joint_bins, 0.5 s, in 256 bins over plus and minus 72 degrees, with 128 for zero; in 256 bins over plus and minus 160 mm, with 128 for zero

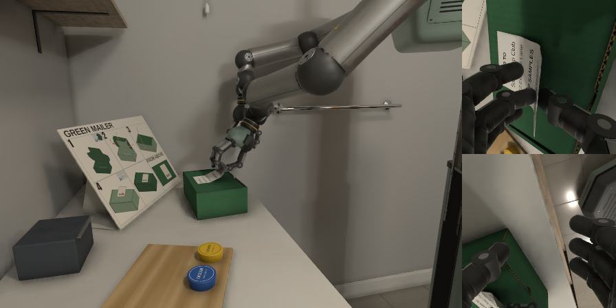R joints 71 21 -88 66 -73 -10 -67, 594 -113 158, 0 11 -99, -95 -32 -4, 56, tips 0 -38 145, 23 36 146, 0 36 146, -23 37 146. L joints 41 10 -63 71 -51 -84 143, 606 89 112, 45 36 -82, -64 -50 -58, 0, tips 0 5 142, 23 -23 147, 0 -9 143, -23 -23 147. Torso joints 928. Base. Camera 294 915 355, 32 -92 -22, -95 -32 -2

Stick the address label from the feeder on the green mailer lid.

128 128 128 128 128 128 128 114 128 128 128 128 128 128 128 128 128 128 128 128 127 126 140 123 118 135 127 0 128 132 130 128 127 128 128 123 129 128 128 128 128 128 128 128
